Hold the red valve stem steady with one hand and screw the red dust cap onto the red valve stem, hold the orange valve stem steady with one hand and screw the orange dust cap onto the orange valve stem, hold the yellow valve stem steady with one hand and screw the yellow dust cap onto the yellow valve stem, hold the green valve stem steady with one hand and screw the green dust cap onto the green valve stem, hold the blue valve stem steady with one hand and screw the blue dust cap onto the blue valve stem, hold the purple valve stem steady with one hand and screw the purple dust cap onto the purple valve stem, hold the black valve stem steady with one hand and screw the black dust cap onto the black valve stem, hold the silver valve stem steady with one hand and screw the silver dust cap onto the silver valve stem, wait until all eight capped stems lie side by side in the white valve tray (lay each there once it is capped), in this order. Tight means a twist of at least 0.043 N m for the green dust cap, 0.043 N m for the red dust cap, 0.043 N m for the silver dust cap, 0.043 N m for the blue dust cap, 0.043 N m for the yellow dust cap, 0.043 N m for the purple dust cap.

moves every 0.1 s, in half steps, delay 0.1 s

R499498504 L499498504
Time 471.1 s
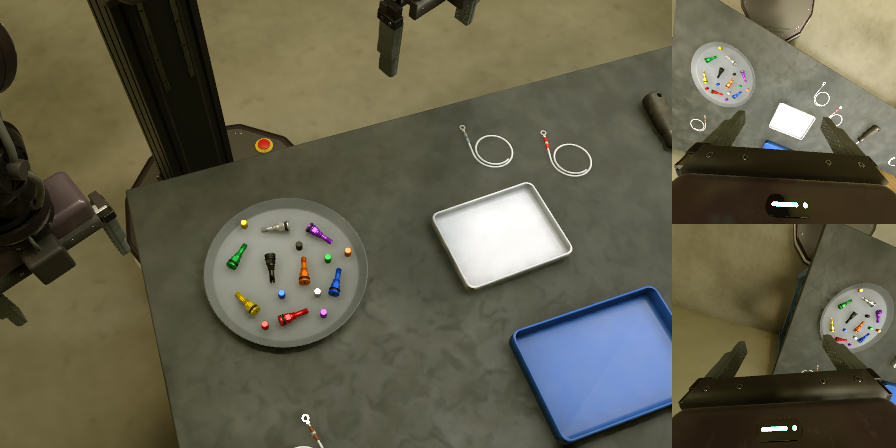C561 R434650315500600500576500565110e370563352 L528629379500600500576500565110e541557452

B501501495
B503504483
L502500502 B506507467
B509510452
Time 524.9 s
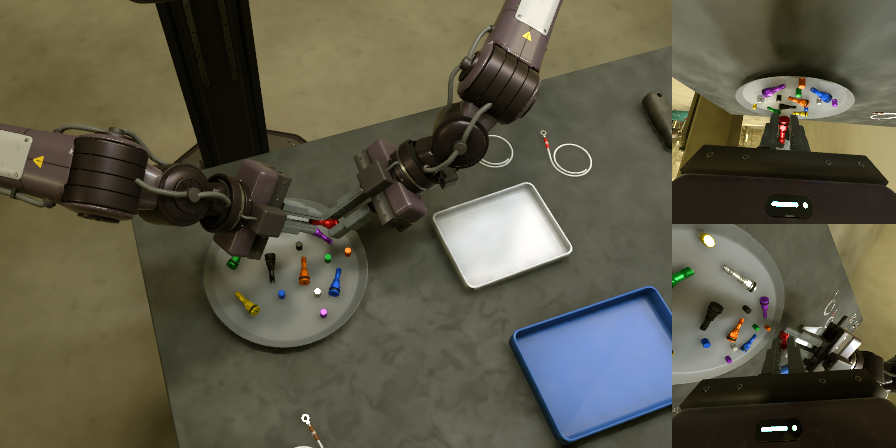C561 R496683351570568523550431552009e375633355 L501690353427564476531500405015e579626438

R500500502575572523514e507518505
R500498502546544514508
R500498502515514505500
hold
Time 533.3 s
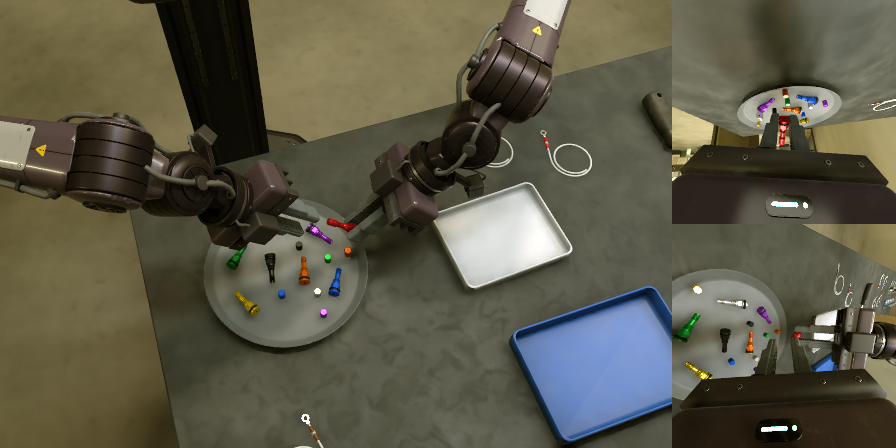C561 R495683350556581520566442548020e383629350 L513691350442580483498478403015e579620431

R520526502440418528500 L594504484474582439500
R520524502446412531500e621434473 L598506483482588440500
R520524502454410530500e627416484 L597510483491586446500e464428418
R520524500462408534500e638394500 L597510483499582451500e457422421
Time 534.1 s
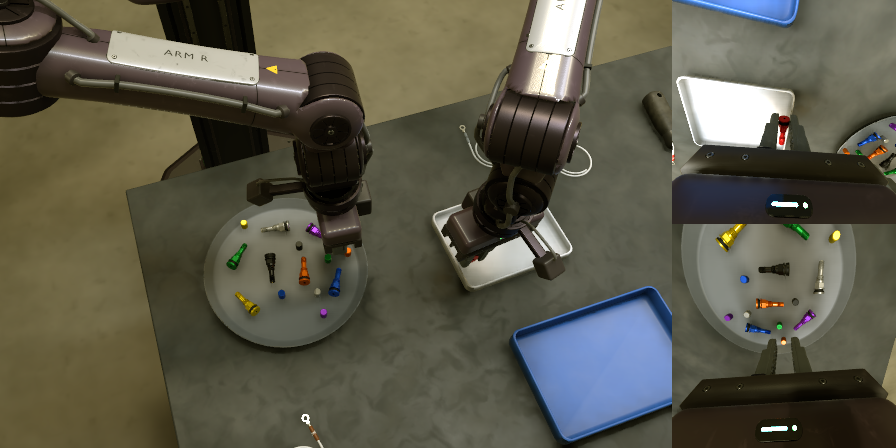C561 R505694349502600501473500596020e434598350 L553695343497600505407499463015e567598407

R510510502499490504500 L519504493e494504491
R504506503
L498498502
hold
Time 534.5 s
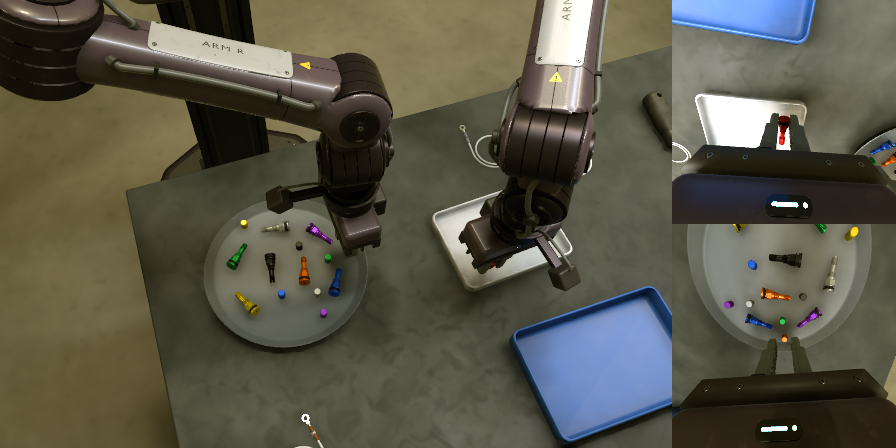C561 R507695349500600500469499595020e438598352 L556696341498600506407500463015e567598406

hold
hold
R498502502 L498502502
R498506502 L498506502
R499514504 L498514502500502500500
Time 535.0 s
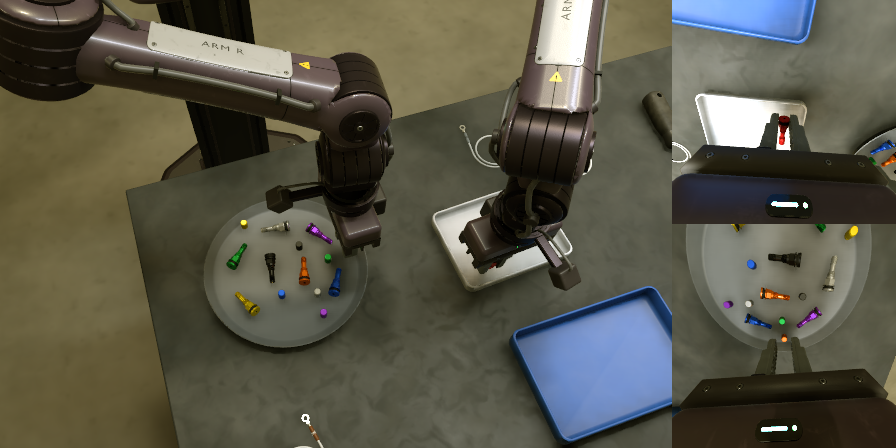C561 R507696349500600500469499595020e438599352 L556696341498600506407500463015e567598406

R499522504 L498520500
R498524502 L498522500
R498522502 L498522502
R498516502 L498516502
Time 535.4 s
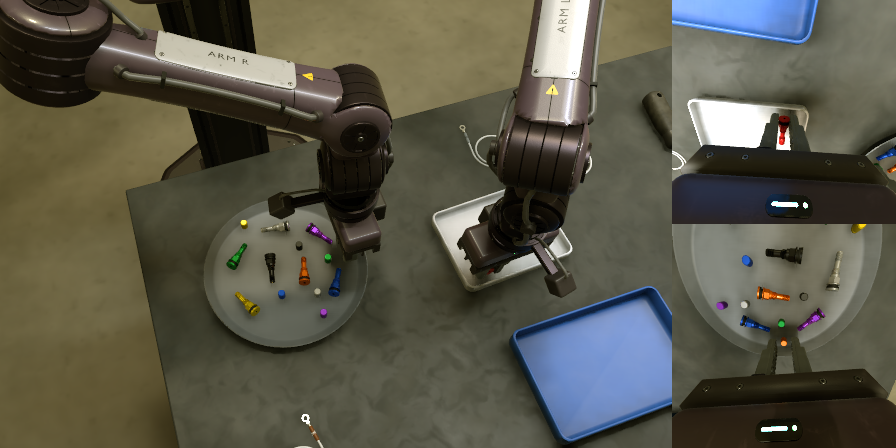C561 R507701349500600501469499595020e439602353 L556701341498600506407500464015e566601405

R498508502498500500480 L498508502500500500514
L498502502500500500506
hold
hold
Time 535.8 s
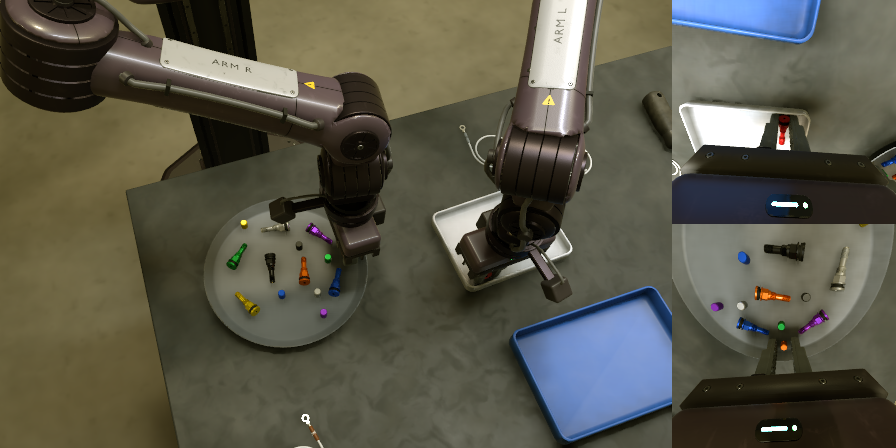C561 R507703349500600500469500595020e439603353 L556703341497600506407500464015e566602404

hold
hold
L497496504
R498488502 L497486504
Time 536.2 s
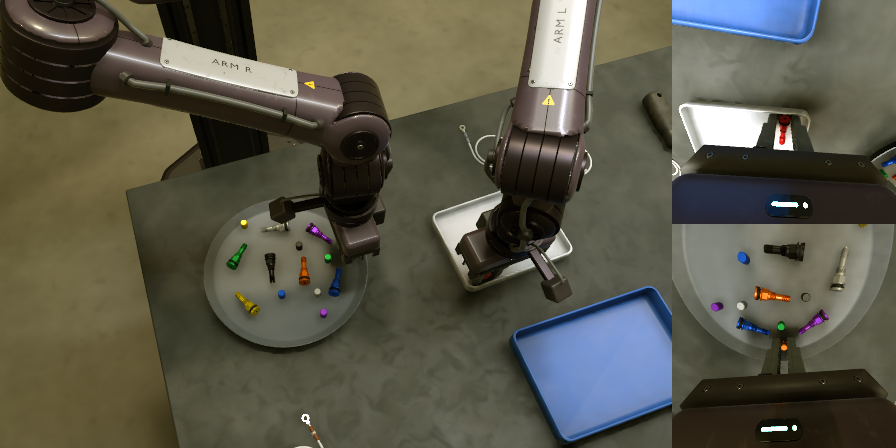C561 R507703349500600500469500595009e439603353 L556703341497600506407500464021e566602404

R496476501500498500500 L498474502
R496462501500496498500 L498458502
R493452503501492496500 L498446502500500500505
R485460503501474492500 L493458503
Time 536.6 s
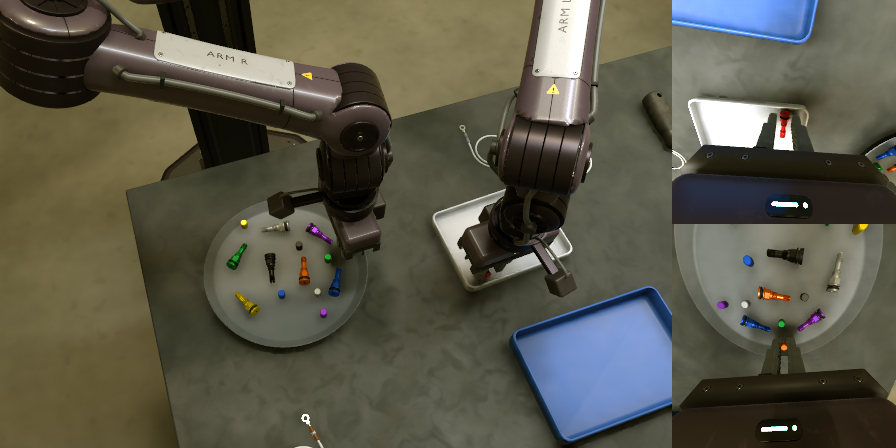C561 R507697349501600500466500594009e437598351 L556696341497600505407500464021e567598406

R477472504502454486500 L486478501500502500500
R466480506502432478500e423472474 L463492502498506498500
R456482506499412471500e405470475 L437498499498512498500
R452482508494404466500e396472482 L405502497498516500500
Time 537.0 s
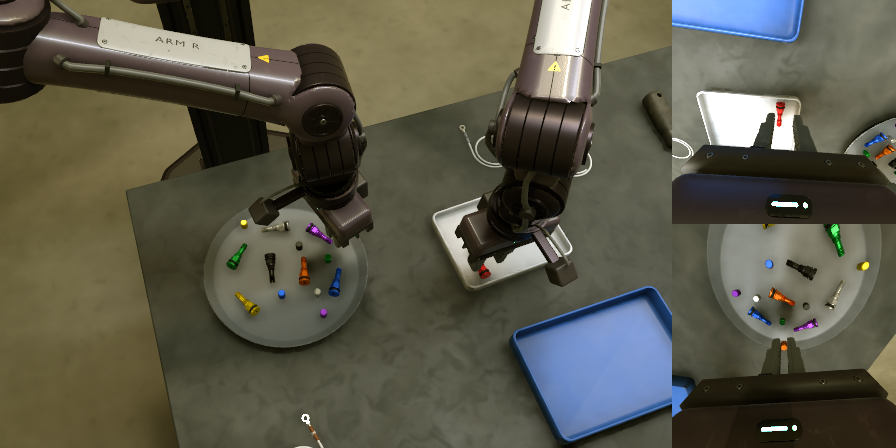C561 R501691350513599504431507572009e420592346 L551692341498600505405500467026e566596405

R452480510488402463500 L381504497496520499500
R450480509481402460500 L370506499494524499500e457500458
R450480509475404457500 L368506499496524499500
R452480510471406458500 L369506497496520499500
